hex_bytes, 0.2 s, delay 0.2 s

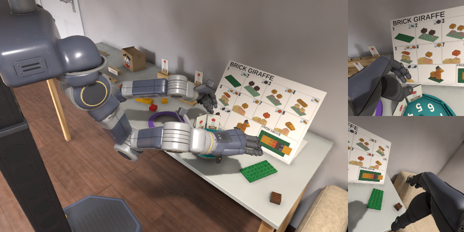R 191 512 537, 41 87 27, 88 -45 12, 96, tips 15 -12 123, 21 106 124, 4 106 125, -13 107 122, -28 104 102. L 162 555 837, 48 88 1, -31 18 -93, 15, tips 15 -32 124, 23 -63 125, 5 -61 125, -10 -41 57, -22 -40 52. Camera 710, 1 58 82, 100 -1 0

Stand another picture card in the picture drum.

8008008008008008000008008008008008008008008008008008008008008008006FC5DE7CB79982F869CB780080080080080080080080080080180380C7FC803811
